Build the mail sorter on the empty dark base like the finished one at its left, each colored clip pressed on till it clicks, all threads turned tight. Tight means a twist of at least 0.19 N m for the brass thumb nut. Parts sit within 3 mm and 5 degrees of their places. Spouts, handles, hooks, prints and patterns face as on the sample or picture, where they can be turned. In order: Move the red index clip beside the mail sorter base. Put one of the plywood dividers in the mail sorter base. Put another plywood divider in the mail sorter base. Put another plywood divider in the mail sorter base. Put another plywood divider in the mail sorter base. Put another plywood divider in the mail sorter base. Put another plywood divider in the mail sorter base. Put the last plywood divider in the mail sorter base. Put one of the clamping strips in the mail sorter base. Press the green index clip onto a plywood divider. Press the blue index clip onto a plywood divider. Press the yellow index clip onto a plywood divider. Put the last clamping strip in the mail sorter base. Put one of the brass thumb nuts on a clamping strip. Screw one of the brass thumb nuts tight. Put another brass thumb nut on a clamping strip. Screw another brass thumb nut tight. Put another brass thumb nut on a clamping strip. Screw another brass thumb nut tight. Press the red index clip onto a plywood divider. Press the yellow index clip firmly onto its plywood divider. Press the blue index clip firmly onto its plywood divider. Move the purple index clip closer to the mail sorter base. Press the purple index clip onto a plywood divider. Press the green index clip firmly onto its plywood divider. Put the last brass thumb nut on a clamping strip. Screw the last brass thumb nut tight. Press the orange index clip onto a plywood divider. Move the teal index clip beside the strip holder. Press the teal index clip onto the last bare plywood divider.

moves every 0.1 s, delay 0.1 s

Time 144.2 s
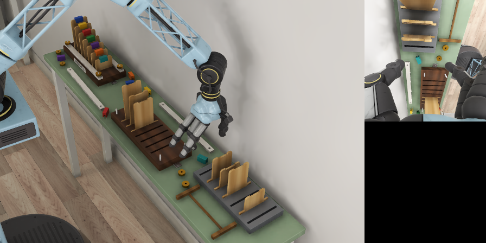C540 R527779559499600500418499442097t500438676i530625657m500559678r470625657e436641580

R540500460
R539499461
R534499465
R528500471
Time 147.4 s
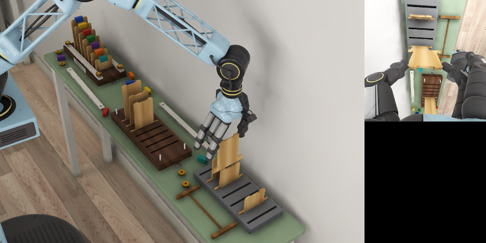C540 R538759540501600500418501442076t500449676i530598675m500549678r470598675e439642569

R461496537
R462508540
R462515542
R463516542
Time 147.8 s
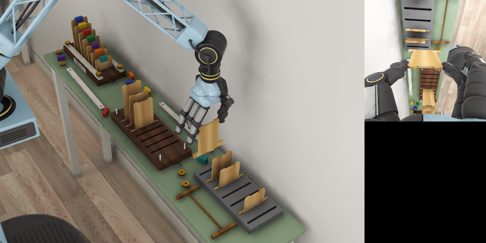C540 R521759558501600500418501442076t500449676i530595677m500549678r470597676e424629579

R462516541e479487514
R463516541
R463515540
R463516541
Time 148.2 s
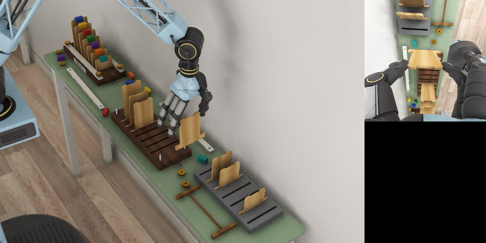C540 R506765574501600500418501442076t500449676i530595677m500548678r470597676e415624585

R463516541
R462516541
R462515541
R462515541
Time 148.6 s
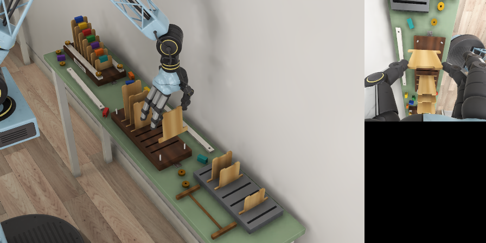C540 R492771589501600500418501442076t500449676i530595677m500548678r470597676e410622590

R463516540e486496513
R464516540
R468513536
R473511530
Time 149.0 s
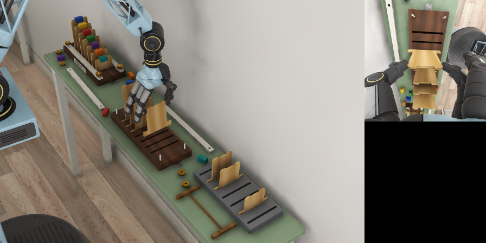C540 R476778608501600500418501442076t500449676i530595677m500548678r470597676e402620598

R483511518
R492510508
R498507502
hold
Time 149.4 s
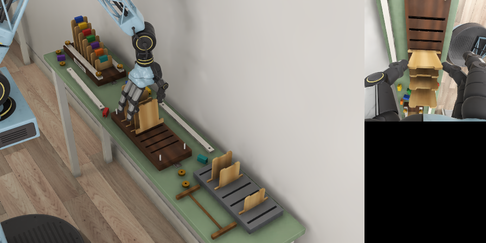C540 R471782613501600500418500442076t500449676i530595677m500548678r470597676e402621601

hold
hold
R500503499500500501500
R500507499
R500511500499500501500
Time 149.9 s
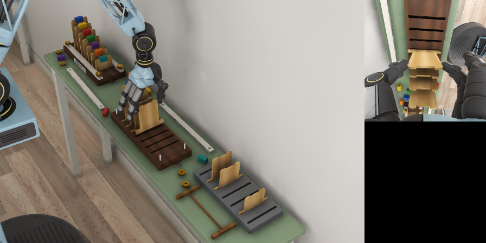C540 R471783612500600500418500442076t500449676i530595677m500548678r470597676e403622602

R500513500
R500514500
R500513499
R500508499
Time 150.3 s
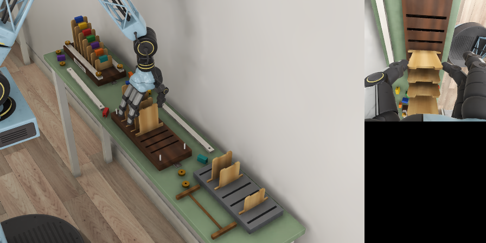C540 R471788613499600499418499442076t500449676i530595677m500548678r470597676e406624604

hold
hold
R500501500
Rt500517498m500475496
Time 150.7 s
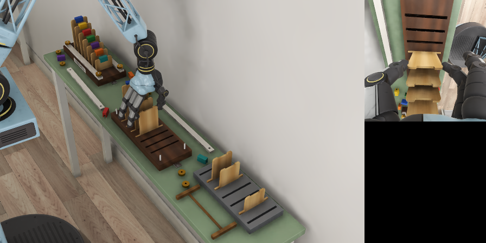C540 R471790612499600499418499442076t500449676i530595677m500548678r470597676e408625604

Rt500506500m500491500
Rt500499500m500500501
Rm500501500
Rm500501500
Rt500499500
Rt500497501m500502500
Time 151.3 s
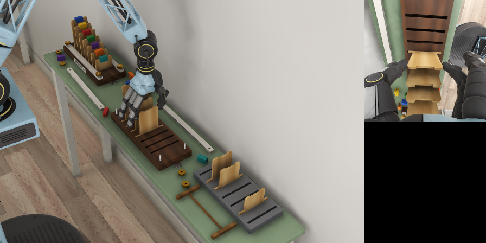C540 R471790612499600499418499442080t500447676i530595677m500551678r470597676e408625604

Rt500496501m500504500
Rt500496501
Rt500494500i500510495m500504500r500509495
R500498500t500490500i500517491m500507500r500516490
R500492500t500487499i500521487m500511500r500516490
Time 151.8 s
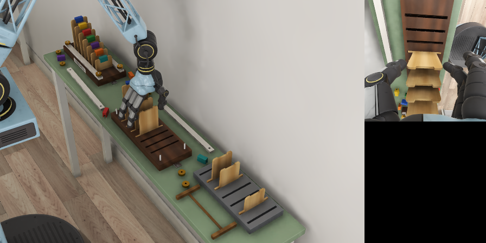C540 R471790612499600499418499442088t500442677i530596676m500554678r470598675e408625604

R502486498t500489499i500519487r500516489
R510487492r500513490
R519491483i500509493r500510492
R531496473t500500499r500506495e517504485
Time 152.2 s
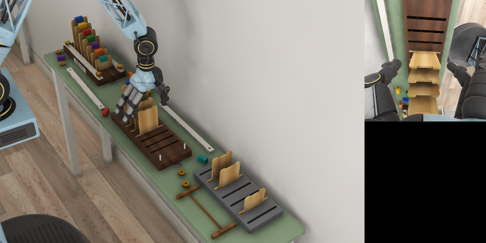C540 R472786611500600499418499442111t500429676i530620661m500564678r470618663e406623603

R539498465t500505500i500503497m500498500r500504497
R544499461t500508500m500495500
R545499461501500499500t500506500
R544499461m500496500
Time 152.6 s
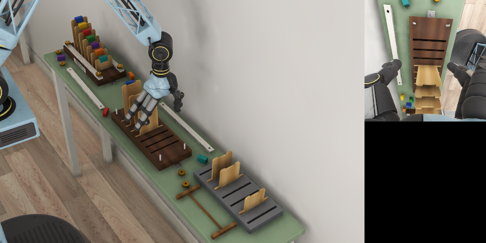C540 R490784596499600499418499442105t500434676i530622660m500562678r470625657e417628595

R544499460t500502500
R545500461t500502500
R544499462t500503500e526517480
R544499462t500504500i500502498m500492500r500499501
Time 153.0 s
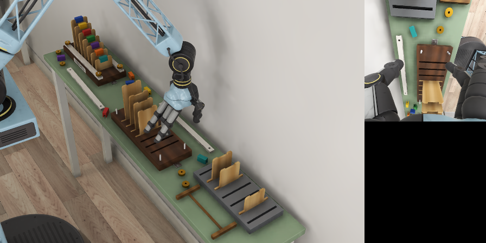C540 R508784580499600500418499442100t500436676i530621660m500560678r470625657e428634587

R544499461t500501500i500503497m500499500r500499500
R545499461t500503500m500495500
R544499462t500501500i500505496m500503500r500501499
R539499465m500503500r500505496
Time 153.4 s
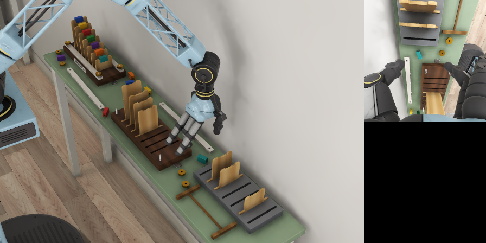C540 R523784566499600500418499442094t500438676i530621661m500556678r470621660e436641582

R532500471500500498500r500505496
R520503482i500501499
R510506492
R503506498
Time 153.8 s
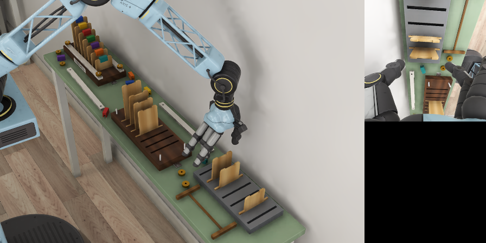C540 R537784554500600500418500442096t500439676i530625657m500559678r470624657e445650575

hold
hold
hold
R500508501
